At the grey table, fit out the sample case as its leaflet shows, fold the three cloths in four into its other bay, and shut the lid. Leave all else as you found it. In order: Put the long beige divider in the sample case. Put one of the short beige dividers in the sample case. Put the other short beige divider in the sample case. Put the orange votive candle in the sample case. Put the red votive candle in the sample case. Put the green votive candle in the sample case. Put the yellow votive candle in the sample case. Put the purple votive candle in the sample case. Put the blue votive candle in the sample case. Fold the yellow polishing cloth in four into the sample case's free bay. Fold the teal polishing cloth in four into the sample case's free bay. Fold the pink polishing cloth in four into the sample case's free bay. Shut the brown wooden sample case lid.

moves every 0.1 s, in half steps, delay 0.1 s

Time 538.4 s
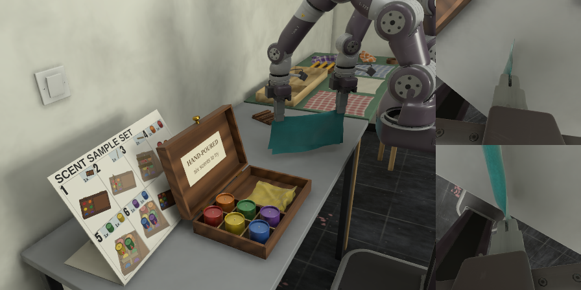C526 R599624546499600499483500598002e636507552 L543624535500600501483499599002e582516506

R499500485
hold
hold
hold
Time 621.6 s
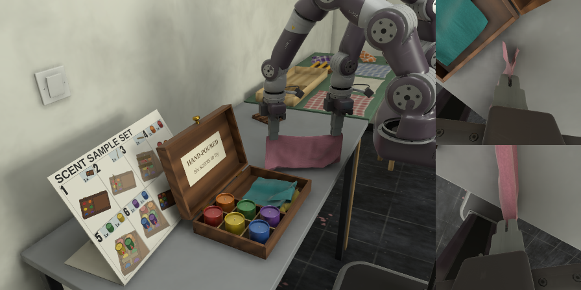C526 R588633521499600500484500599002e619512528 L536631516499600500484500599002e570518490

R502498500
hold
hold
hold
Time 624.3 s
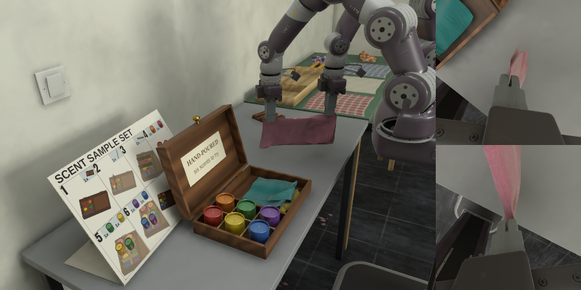C526 R587621536498600501484499599002e628506536 L534620525499600501484499599002e574515491

L497504524
hold
hold
L503496495
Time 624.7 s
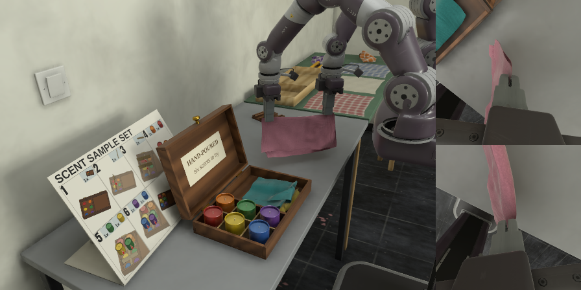C526 R586622540499600500484500599002e627506538 L534621530499600500484500599002e573517494

hold
hold
hold
hold
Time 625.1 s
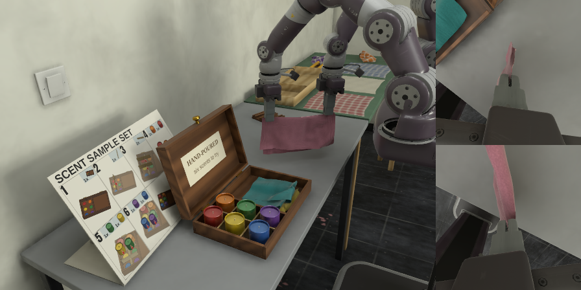C526 R586622540498600500484500599002e627506538 L534621529499600500484500599002e573517493

hold
hold
hold
hold
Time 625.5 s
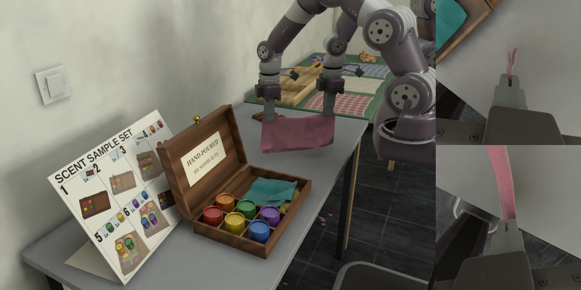C526 R586622539498600500484500599002e627506538 L534621529499600500484500599002e573517493

hold
hold
hold
hold
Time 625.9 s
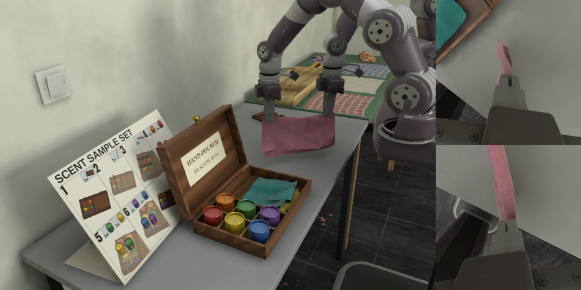C526 R586622540498600500484500599002e627506538 L534621529499600500484500599002e573517493

hold
hold
hold
hold
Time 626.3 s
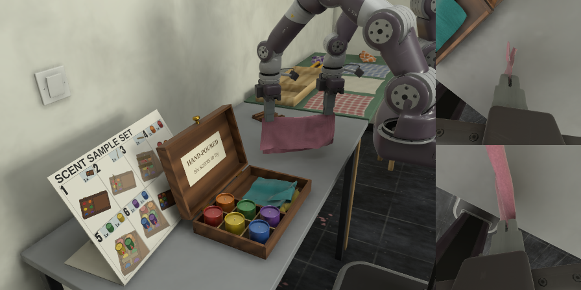C526 R586622540498600500484500599002e627506538 L534621529499600500484500599002e573517493

hold
hold
hold
hold
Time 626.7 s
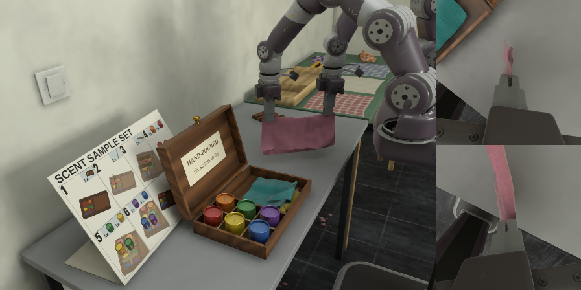C526 R586622540498600500484500599002e627506538 L534621529499600500484500599002e573517493

hold
hold
hold
hold
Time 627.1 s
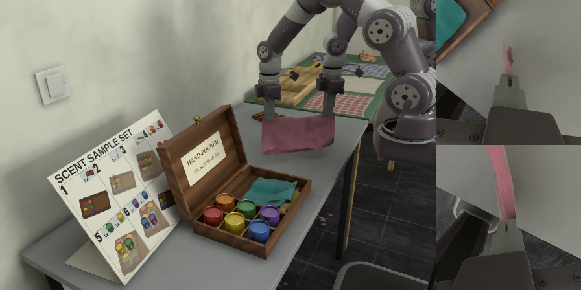C526 R586622540498600500484500599002e627506538 L534621529499600500484500599002e573517493

hold
hold
hold
hold
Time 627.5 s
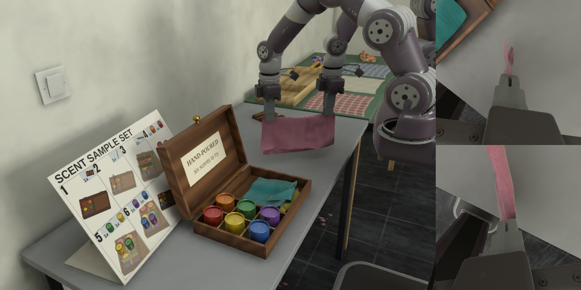C526 R586622540498600500484500599002e627506538 L534621529499600500484500599002e573517493

hold
hold
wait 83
R502500490 L504500491
R504502480 L504502480
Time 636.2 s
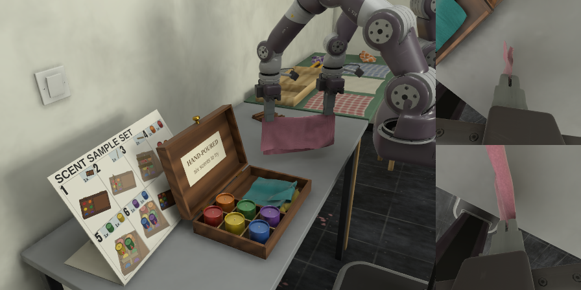C526 R586622539498600500484500599002e627506538 L534621529499600500484500599002e573517493

R506504473 L506504473
R507506469 L505506468
R507508469 L504508470
R506510473 L506510473
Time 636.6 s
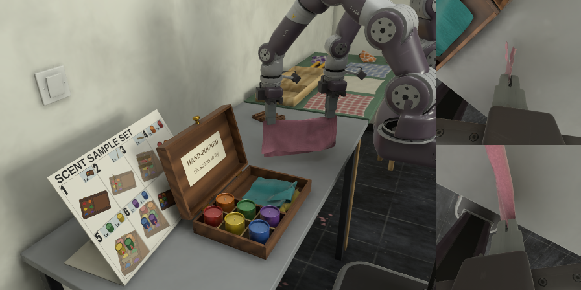C526 R587623534499600500484499599002e626507535 L535622524499600500484499599002e573516490

R505510478 L507512477
R503512484 L503510484
R501520496 L501518496
R500528508 L500528508
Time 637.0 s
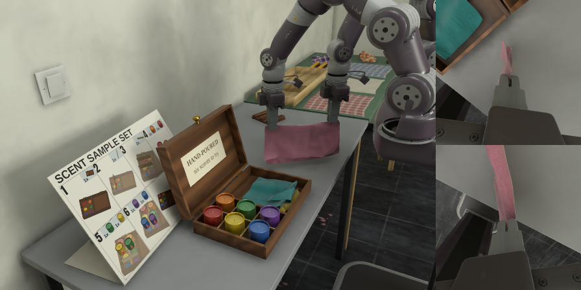C526 R587625530499600500484500599002e625508534 L535625520499600500484500599002e573516489

R497538522 L499538522
R498544530 L498544530500500500500
R496542538 L496544536
R495538542500500502500 L495538542
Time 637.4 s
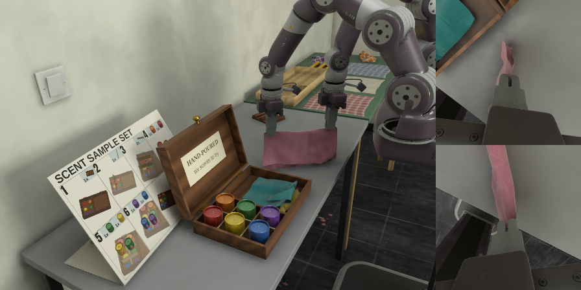C526 R587633534499600500484500599002e618513535 L535632524499600500484500599002e569522494

R495536544 L496534546
R494536546 L496534546
R496536546 L496536546
R494536546 L494536546
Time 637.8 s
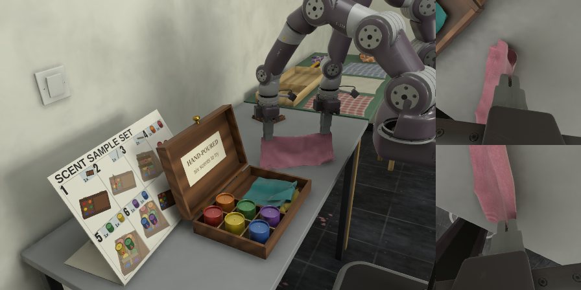C526 R585641543499600499484501599002e612519541 L533641533499600499484500599002e567530502

R494536546 L495536544
R495538544 L495538544
R495538542 L495540542
R495540542 L495540542
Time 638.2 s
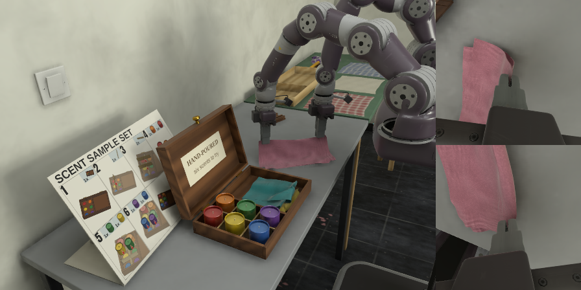C526 R584651554498600499484501599002e605527550 L532650544499600499484501599002e564543510

R495540540 L495538540
R496538538 L496536536
R495530532 L498530530
R497522524 L497522524
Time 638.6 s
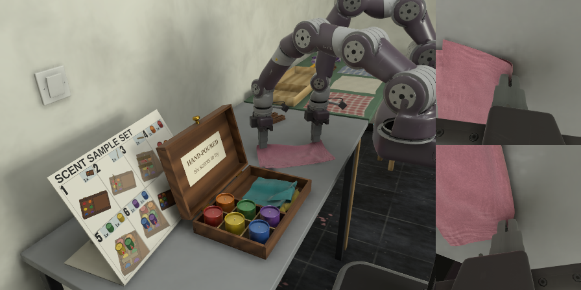C526 R582659562498600499484501599002e602535557 L530658552499600499484501599002e563553515

R499510512 L499512512
R502502502
hold
hold
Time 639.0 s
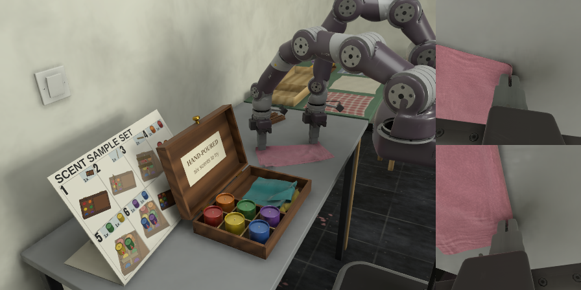C526 R582662565498600499484500599002e601536558 L530661554499600500484500599002e563555516

hold
hold
R500498498
R498498498
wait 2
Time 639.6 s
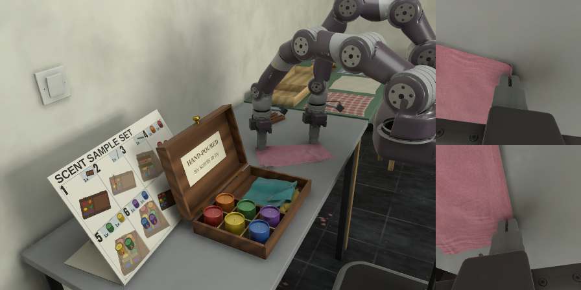C526 R582662564498600499484500599002e601536558 L530661554499600500484500599002e563555516

hold
R502500502 L501500504
R500500508500500500518 L500500508500500500518
R499500512 L499500512
R499502516502502500517 L499500516500500500526
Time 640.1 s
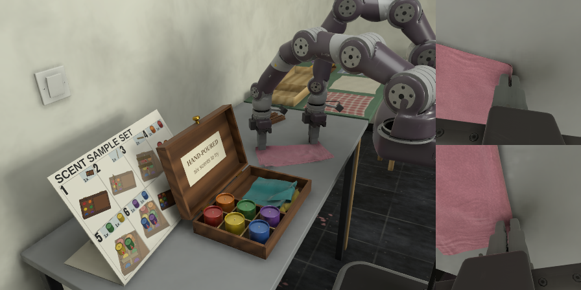C526 R581662566498600499484501599020e601537559 L530661556499600500484500599020e563557516

R498502518 L498502518
R498500520500500500504 L498500520502500500504
R497498522 L497498522
R497496522 L500496520
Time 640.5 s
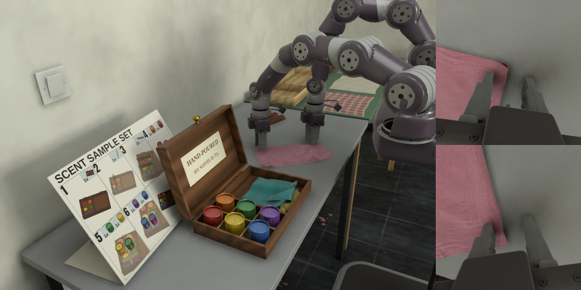C526 R581662570498600499484500599041e601538562 L529662560499600500484500599040e564561518

R499484516 L499484516
R500470508 L500470508
R502462500 L502462500
R503462497500500500503 L503460497500500500504
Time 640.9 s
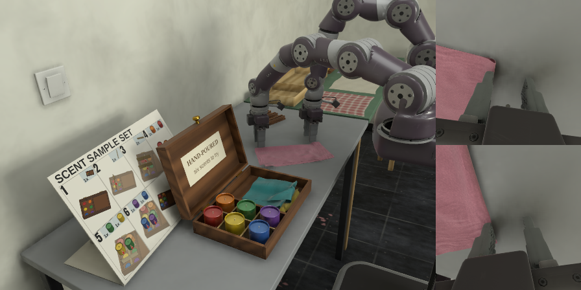C526 R580659573498600499484500599041e603536563 L528659563499600500484500599040e564560518

R501460496 L501458496
R501458496 L501460494
R501464496 L501466494
R503474497 L501472496
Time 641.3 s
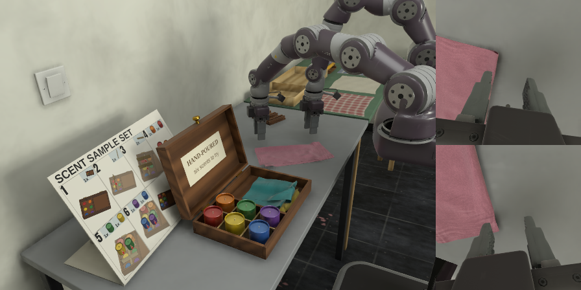C526 R580650572498600499484500599044e608528561 L529650563499600500484500599044e565552517

R503486497
hold
L500498498
hold
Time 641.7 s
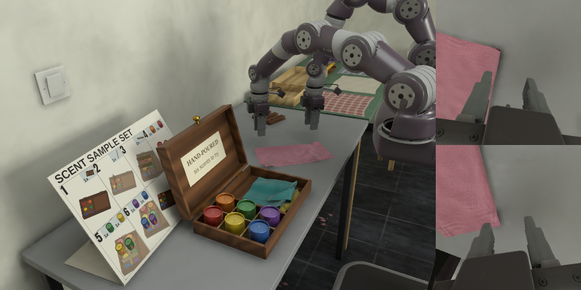C526 R581648572498600499484500599044e608526560 L529647562499600500484500599044e565551517

hold
hold
R498498500502492500500 L504498491500510500500
R494498499502482500500 L508498481500520500500
R493498496500472500500 L510498472500528500500
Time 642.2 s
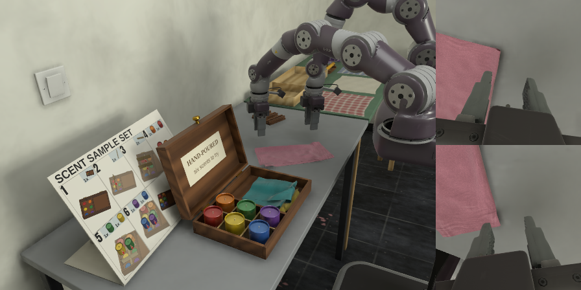C526 R580648572498600500480500598044e608526560 L529647561499600500489500599044e566550516

R491498496500466500500 L512498466500534500500
R491498496500462500500 L514498462500536500500
R491498496500462500500 L514498462500538500497
R491498496500462500500 L514498462500538500500
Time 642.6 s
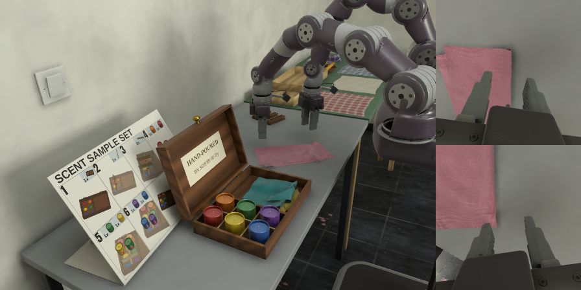C526 R578648572498600499457500590044e607527560 L531647554499600501513500599043e566544513

R490498498502462500500 L512498464500538500500
R490498498502462500500 L512498464500538502500
R491498496500462500500 L514500462498538502500
R491498496500462500500 L516500463498538500500
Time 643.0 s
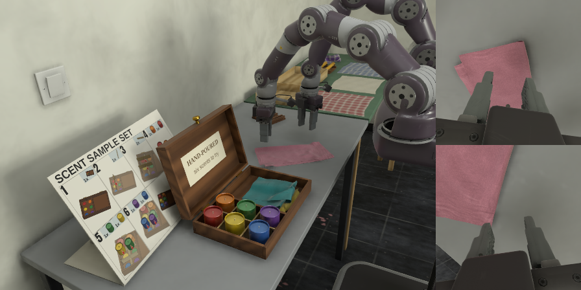C526 R576648571499600499433500574044e606528560 L534647547499600501540500592041e567539509

R489500496500462500500 L516500463500536500497
R483502492500462500500 L522500466500536500500
R478504487500462500500 L530504468500538500500
R476506487500462500500 L535508469500538500500
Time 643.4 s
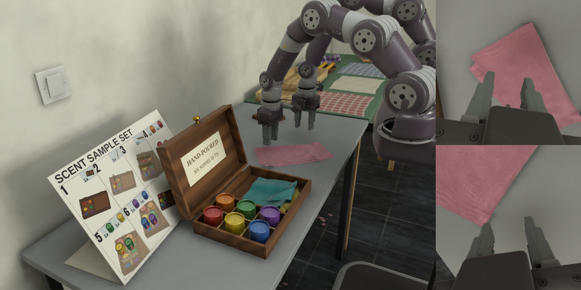C526 R573648571499600498417500556044e605529559 L537647541499600501561500579038e568536507

R476506487500464500500e492510498 L540508468498538500500e506484499
R474506486500464502500 L539508470498538500500
R475506484502462502500 L539508470500538500500
R475508484502462500500 L540510468500538500500
